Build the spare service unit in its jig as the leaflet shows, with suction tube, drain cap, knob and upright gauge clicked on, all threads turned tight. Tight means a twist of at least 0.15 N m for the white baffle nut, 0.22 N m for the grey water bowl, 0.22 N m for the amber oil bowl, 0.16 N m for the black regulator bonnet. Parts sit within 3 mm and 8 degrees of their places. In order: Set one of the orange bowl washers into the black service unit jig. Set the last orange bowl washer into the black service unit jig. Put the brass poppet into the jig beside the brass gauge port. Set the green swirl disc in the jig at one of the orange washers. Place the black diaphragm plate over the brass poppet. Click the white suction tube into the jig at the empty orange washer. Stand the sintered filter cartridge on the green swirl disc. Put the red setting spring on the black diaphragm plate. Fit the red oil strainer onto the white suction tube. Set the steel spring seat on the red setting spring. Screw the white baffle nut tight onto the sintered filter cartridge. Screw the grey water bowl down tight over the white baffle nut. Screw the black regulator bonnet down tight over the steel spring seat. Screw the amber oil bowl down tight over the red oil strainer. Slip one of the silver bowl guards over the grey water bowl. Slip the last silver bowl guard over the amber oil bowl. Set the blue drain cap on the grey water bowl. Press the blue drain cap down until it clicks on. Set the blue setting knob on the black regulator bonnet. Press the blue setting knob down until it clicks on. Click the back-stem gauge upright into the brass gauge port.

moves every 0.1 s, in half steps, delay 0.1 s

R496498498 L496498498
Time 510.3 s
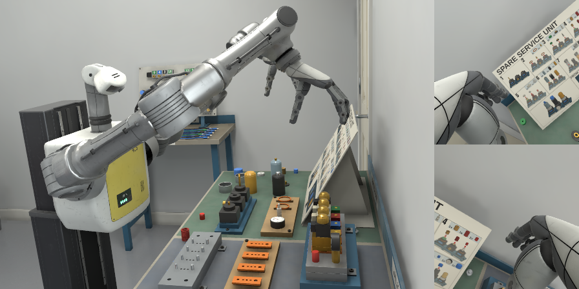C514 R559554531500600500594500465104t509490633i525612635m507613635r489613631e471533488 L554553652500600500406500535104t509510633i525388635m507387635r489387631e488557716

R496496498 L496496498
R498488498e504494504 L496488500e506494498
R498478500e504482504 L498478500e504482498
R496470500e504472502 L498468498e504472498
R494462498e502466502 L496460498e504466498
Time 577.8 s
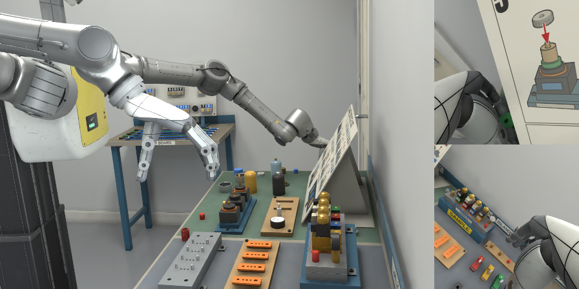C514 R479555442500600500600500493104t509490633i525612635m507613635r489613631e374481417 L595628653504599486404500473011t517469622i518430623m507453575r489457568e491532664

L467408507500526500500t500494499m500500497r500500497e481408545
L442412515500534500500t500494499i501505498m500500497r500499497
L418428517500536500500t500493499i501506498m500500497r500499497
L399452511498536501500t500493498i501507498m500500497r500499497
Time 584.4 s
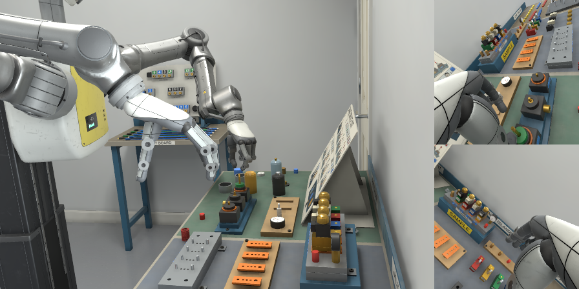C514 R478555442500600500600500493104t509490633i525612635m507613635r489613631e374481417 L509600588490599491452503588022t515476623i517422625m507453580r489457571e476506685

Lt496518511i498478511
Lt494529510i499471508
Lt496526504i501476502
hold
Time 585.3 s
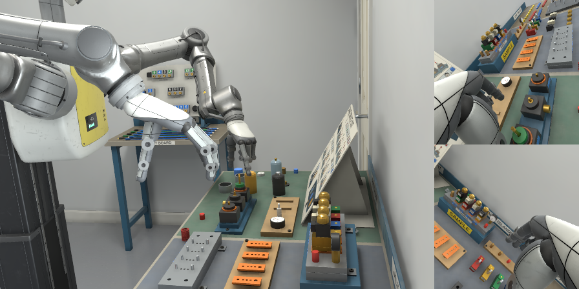C514 R478555442500600500600500493104t509490633i525612635m507613635r489613631e374481417 L509600588490599491452503588074t509510633i517388634m507453580r489457571e476506685

hold
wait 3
L509494513t501495501i500507501
L523492527501498498500t501492501i499510501
L539496546501492498500t502490501i500512501
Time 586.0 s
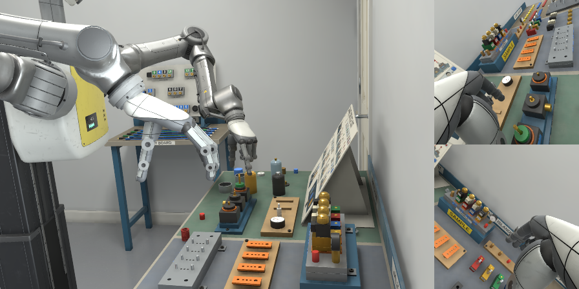C514 R478555442500600500600500493104t509490633i525612635m507613635r489613631e374481417 L511599590490599491452503588066t509506634i516395635m507453580r489457571e475503685

L551504562503488497500t502490500i500510500e494472498
L559510571505488495500t502490500i500510500e497474497
L565512572505488495500t502490500i500510500
L567514573504486495500t502490500i500511500
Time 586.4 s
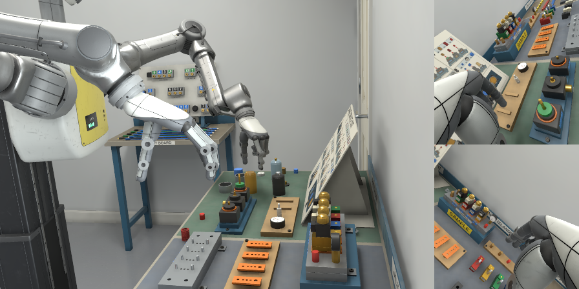C514 R478555442500600500600500493104t509490633i525612635m507613635r489613631e374480417 L524601604493600493445502583046t511493634i516408635m507453580r489457571e473498686

L565516572504486495500t502490500i500511500
L564522574505486495500t502490500i500511500
L563526572505486495500t502491500i500511500
L560536569505484495500t501492500i500511500
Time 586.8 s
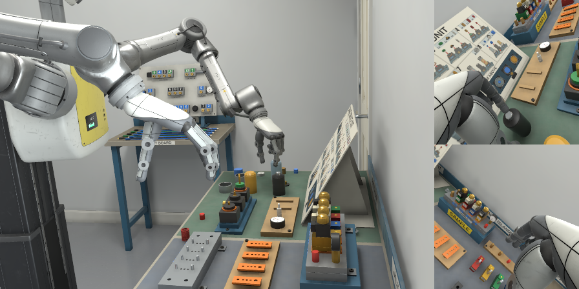C514 R478555442500600500600500493104t509490633i525612635m507613635r489613631e374480417 L538606619497600496437501577026t514480634i516422635m507453580r489457571e475498685

L554548561505486495500t501493500i500505500
L539556546505488495500t501492500i500504500
L526558532505490497500t500499499i500504499
L514548518503492497500t500495499i501509498m500500497r500500498
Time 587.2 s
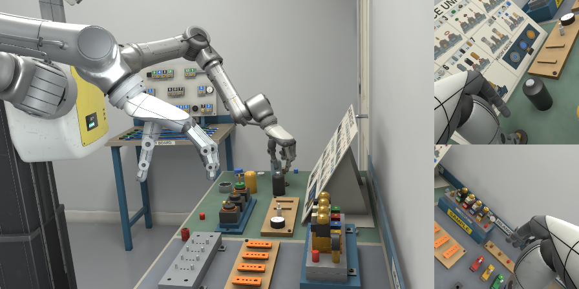C514 R479555442500600500600500493104t509490633i525612635m507613635r489613631e374480417 L548617630499600499430500571015t515472634i516429635m507453580r489457571e477508685

L504534507t500499500i499500500m499500500r500500501
L497518503502498499500t500498501i499497501r500500501
L496506499t500501501i500498501r500500501
Lt500495499i501505499m500500499r500500498
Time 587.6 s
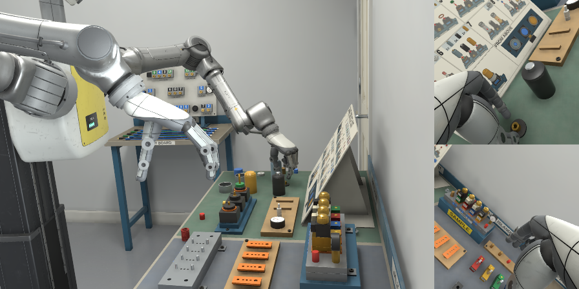C514 R478555442500600500600500493104t509490633i525612635m507613635r489613631e374480417 L549622631500600500428500570013t515471634i516430635m506453580r489457572e476514686

Lt500498500i500499500m500500501r500500499
Lt500499500m500500501r500500501
Lr500500501
L500504500
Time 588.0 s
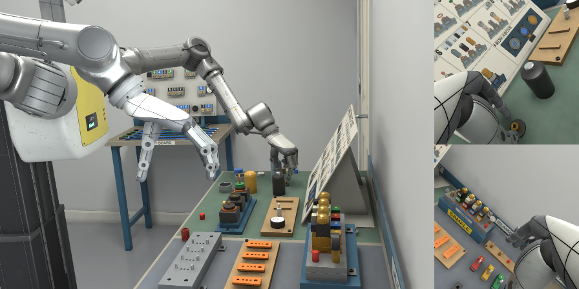C514 R478555442500600500600500493104t509490633i525612635m507613635r489613631e374480417 L549622631500600500428500570012t515469634i517430635m507453581r489457571e476515686

L501514498
L501520498
L499520502
L498514501
